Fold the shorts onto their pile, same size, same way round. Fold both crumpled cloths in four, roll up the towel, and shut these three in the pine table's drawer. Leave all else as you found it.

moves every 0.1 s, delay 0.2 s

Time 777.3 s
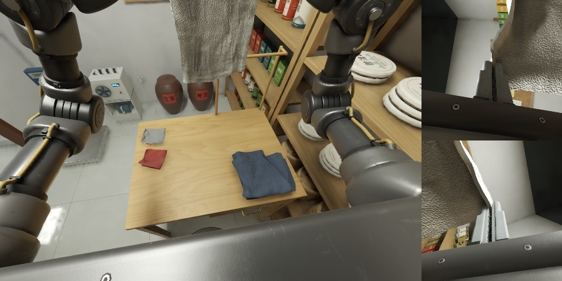C555 R524497390461472588510404474003e577576336 L477497372542481589490596526003e414566319 E491554

hold
hold
hold
hold
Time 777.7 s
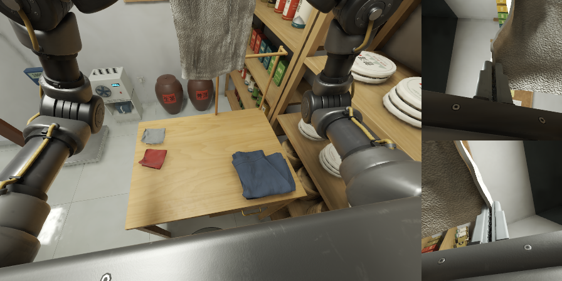C555 R524497390461472588510404474003e577576336 L477497372542481589490596526003e414566319 E491554

hold
hold
hold
hold
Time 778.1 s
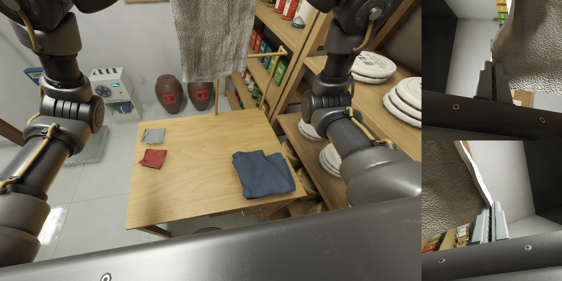C555 R524497390461472588510404474003e577576336 L477497372542481589490596526003e414566319 E491554

hold
hold
hold
hold
